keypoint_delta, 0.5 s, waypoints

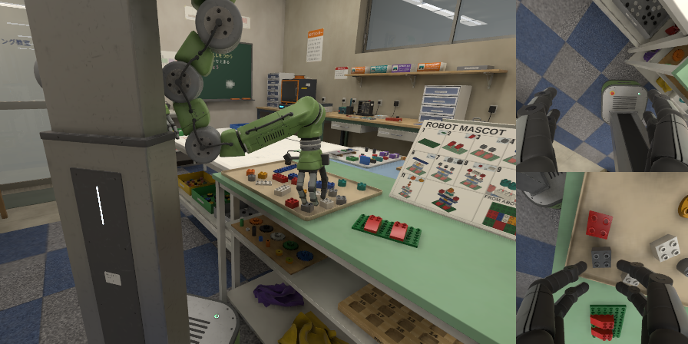R 174 319 766, 12 99 -8, 54 0 84, 42, tips 18 -29 146, 18 29 147, -18 29 146, -18 -29 147. L -426 213 1182, 0 100 0, 96 0 -27, 126, tips 18 74 147, 18 -74 147, -18 -74 147, -18 74 147. Base. Camera 369, 0 30 95, 100 -1 0

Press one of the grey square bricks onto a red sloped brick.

R500524500515499523485499477t501509501i500491500m500491501r500508500 L500500500 B500500500
